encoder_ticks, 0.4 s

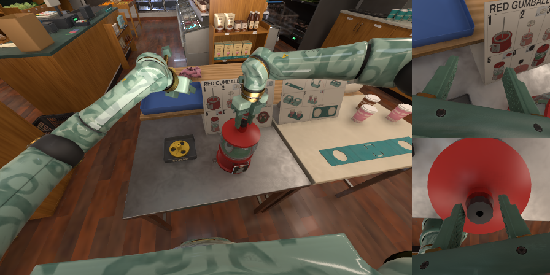R joints 109 34 -112 94 -106 90 -171, 499 -181 260, 0 -1 -100, 35 -94 1, 46. L joints 69 19 -56 91 61 -84 -122, 637 37 332, 70 -32 -64, -42 -91 1, 60. Torso joints 381. Base. Camera 128 -6 633, 64 -5 -77, -8 -100 0
3289,2440,770,3123,837,3073,108,46,2835,2269,1411,3088,2742,1093,660,60,381,0,0,2048

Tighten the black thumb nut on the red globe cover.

3287,2440,771,3121,839,3073,105,6,2835,2268,1411,3088,2742,1093,660,60,381,0,0,2048
